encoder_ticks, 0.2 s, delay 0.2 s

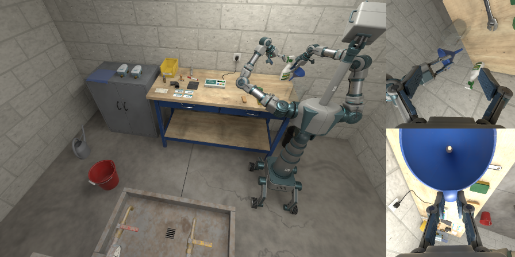R joints 167 -9 -144 80 0 57 116, 489 95 1206, 28 29 -91, -94 -11 -32, 21. L joints 112 58 -48 93 130 -103 33, 395 252 1303, 15 -68 -72, 53 67 -53, 96. Torso joints 293. Base. Camera -1052 698 1954, 69 12 -72, 16 -99 -1
3943,1947,405,2953,2053,2692,3373,21,3326,2709,1499,3111,3531,875,2419,96,293,0,0,2048

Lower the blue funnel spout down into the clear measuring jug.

3855,1953,443,2829,1932,2919,3541,0,3387,2653,1477,3147,3526,835,2496,96,292,0,0,2048
